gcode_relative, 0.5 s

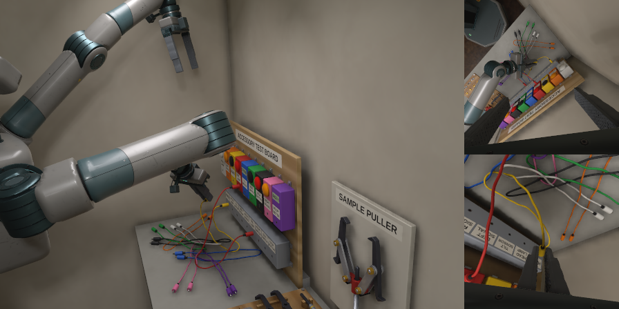R 695 28 1017, 59 21 -78, -33 94 0, 13. L 698 88 1485, 13 -19 -97, 82 57 0, 128. Base. Camera -49 -1100 1572, 59 76 -28, 78 -62 -6

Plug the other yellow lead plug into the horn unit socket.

T1 G91 G1 X16.6 Y-12.4 Z41.6 A0.3 B-0.7 C-20.1 S0.0
T2 G91 G1 X-0.1 Y0.3 Z-0.1
